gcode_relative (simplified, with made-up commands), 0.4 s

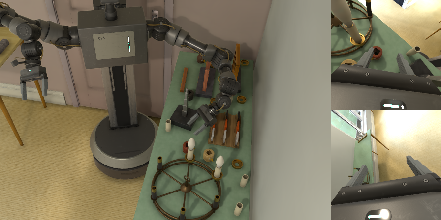R 514 -373 422, 82 -4 -58, -33 -86 -40, 110. L 575 347 130, 20 -74 -64, -97 -24 -3, 65. Base. Camera 1646 -3 1467, -67 13 -73, 17 98 1

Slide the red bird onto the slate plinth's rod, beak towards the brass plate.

T2 G91 G1 X25.5 Y10.8 Z-43.5 A-0.4 B1.2 C2.6 S65.3
